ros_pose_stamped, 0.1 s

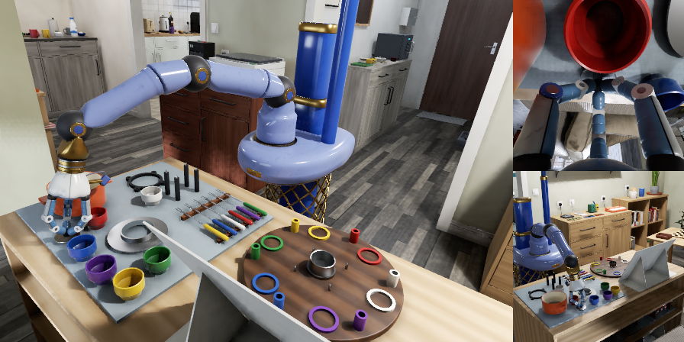R 754 -121 36, 27 3 -96, 40 90 14, 7, tips 0 -13 144, 10 6 143, -8 5 141. Base. Camera 997 620 531, -72 -54 -44, -62 79 6
pose: {position: {x: 0.7544, y: -0.1209, z: 0.0357}, orientation: {x: 0.213, y: 0.967, z: 0.045, w: 0.131}}
gripper: {position: 0.0073}
thumb: {thumb_x: 0.0000, thumb_y: -0.0131, thumb_z: 0.1439}
index: {index_x: 0.0104, index_y: 0.0059, index_z: 0.1433}
middle: {middle_x: -0.0085, middle_y: 0.0052, middle_z: 0.1415}
base: {forward: 0.0000, left: 0.0000, turn_left: 0.000}

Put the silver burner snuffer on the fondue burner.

pose: {position: {x: 0.7544, y: -0.1209, z: 0.0356}, orientation: {x: 0.213, y: 0.967, z: 0.045, w: 0.130}}
gripper: {position: 0.0000}
thumb: {thumb_x: 0.0000, thumb_y: 0.0014, thumb_z: 0.1359}
index: {index_x: -0.0080, index_y: -0.0045, index_z: 0.1299}
middle: {middle_x: 0.0062, middle_y: -0.0038, middle_z: 0.1322}
